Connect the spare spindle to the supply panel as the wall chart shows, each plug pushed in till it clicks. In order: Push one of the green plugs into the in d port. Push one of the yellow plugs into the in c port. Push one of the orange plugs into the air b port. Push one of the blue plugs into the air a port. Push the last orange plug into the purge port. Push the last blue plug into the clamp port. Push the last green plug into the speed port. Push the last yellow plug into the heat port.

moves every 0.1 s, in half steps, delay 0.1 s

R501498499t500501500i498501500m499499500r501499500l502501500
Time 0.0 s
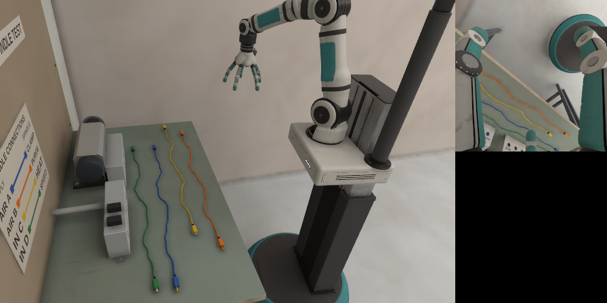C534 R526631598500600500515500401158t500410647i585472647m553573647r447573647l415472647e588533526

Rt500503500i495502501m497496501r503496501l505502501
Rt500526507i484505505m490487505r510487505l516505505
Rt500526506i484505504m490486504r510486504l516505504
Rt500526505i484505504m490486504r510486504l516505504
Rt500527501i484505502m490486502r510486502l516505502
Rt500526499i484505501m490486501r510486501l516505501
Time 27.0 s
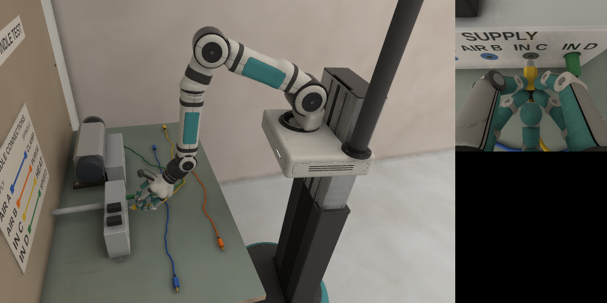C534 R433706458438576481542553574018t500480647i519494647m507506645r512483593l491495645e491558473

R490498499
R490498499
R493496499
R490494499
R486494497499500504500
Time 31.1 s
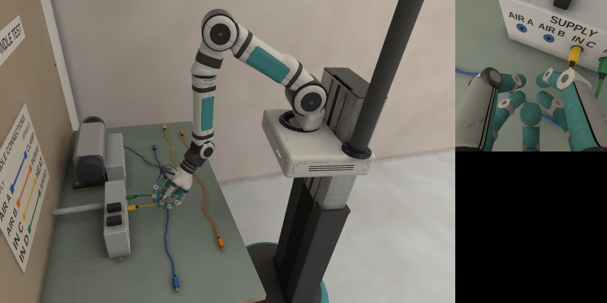C534 R456695450450575456502551586025t500476647i523493647m509513646r512483593l485495647e497547478

R605506474501438496500
R602512474499436496500
R596514474497436497500
R593518474496438499500
R590522474494438497500
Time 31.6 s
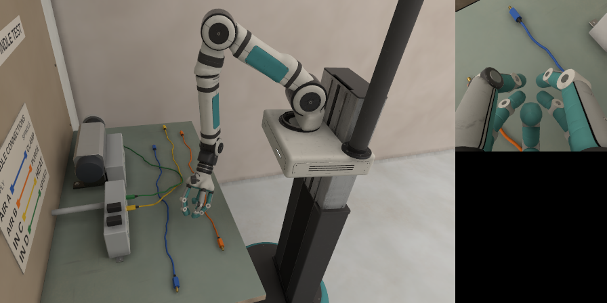C534 R481697443479576439461551577025t500476647i523493647m509513646r512483593l485495647e496547481

R585528477493438499500
R576532480493440499500
R564538481496452499500
R548540486496464499500
R530534493497478497500
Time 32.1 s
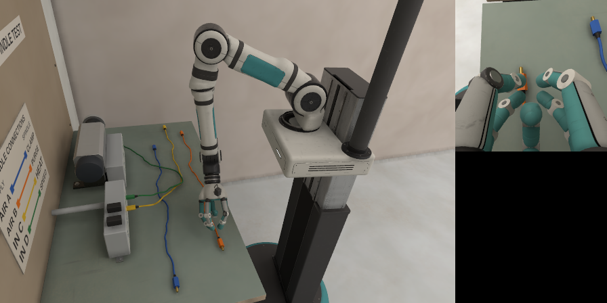C534 R504706436515573433428554543025t500476647i523492647m509513646r512483593l485495647e491557478

R513524499
R506512500
hold
hold
hold
R501508501
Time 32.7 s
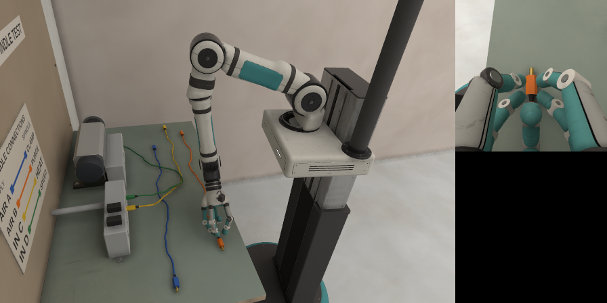C534 R507710435521572434426556538025t500476647i523493647m509513646r512483593l485495647e488563476

R500518500500500497500
R500526500
R501528501
R501524501
R501514501
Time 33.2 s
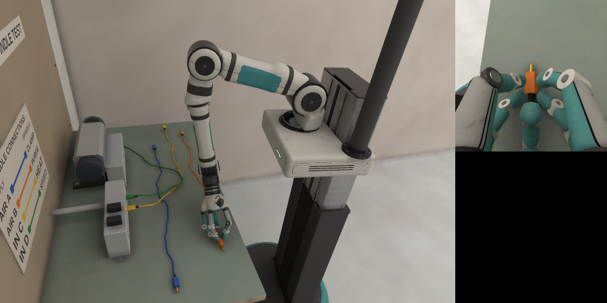C534 R507716435522572434427557537025t500476647i523493647m509513646r512483593l485495647e487569476

R503506503
hold
hold
hold
Rt500504500i496501500m493490495l512504494
hold
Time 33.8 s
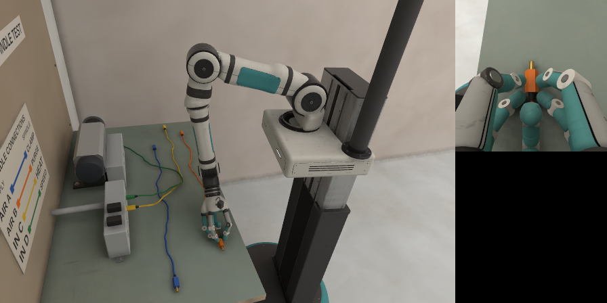C534 R507718435522572434427557538025t500476647i523493647m509513646r512483593l485495647e486571476

Rm493491495l512504494
Rm491490493l512504493
Rm491490492l512505492
Rl511506492
hold
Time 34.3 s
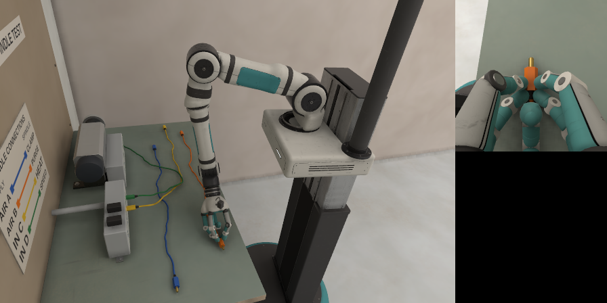C534 R507718435522572434427557538018t500479647i519494647m508507645r512483593l491495645e486571476

Rm490492492
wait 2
R500486500
R497470503500502503500
R486448506500514503500
R475434509504528501500
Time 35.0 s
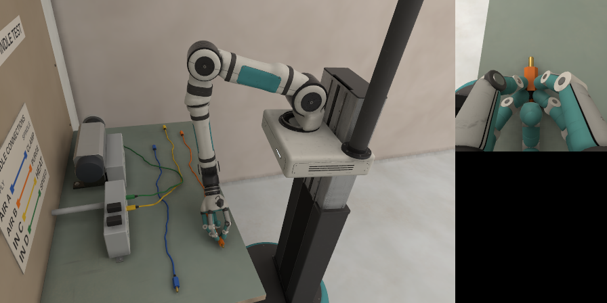C534 R506715435521572434426556538018t500480647i519494647m507507645r512483593l491495644e487568476

R460438511506542500500
R449450514506554497500
R439464516507562496500
R436474516508562497500
R434484516507562499500
